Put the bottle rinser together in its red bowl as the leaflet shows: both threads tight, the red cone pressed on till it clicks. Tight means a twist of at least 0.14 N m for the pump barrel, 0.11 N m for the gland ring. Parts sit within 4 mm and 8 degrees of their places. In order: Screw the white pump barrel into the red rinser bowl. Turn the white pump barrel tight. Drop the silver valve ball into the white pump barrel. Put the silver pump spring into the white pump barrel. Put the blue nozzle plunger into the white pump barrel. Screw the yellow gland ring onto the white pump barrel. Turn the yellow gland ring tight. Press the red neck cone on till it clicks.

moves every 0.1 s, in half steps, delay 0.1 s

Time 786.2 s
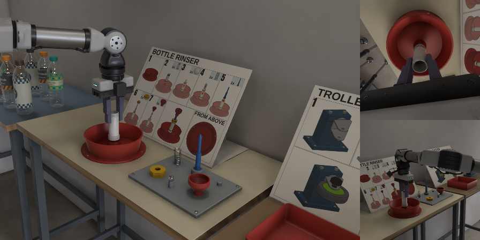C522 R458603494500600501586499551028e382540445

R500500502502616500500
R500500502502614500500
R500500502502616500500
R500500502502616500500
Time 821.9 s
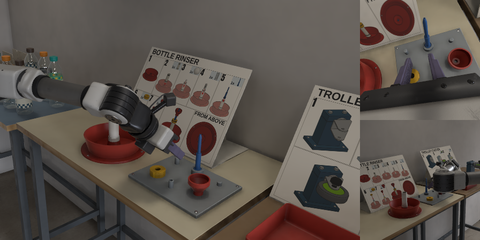C522 R509607450554569549566501425036e391562450

R534518502
R516508507
hold
hold
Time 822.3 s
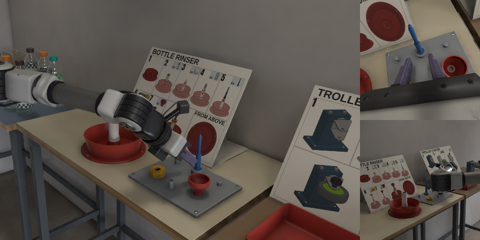C522 R513609450555569548565501424036e395564451

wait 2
R513504509
R525510521
R532514526
R530514526
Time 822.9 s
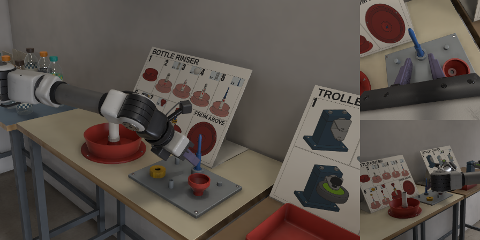C522 R517610453555569548565501424036e398565451

R527512523
R523510519
R513506511
hold
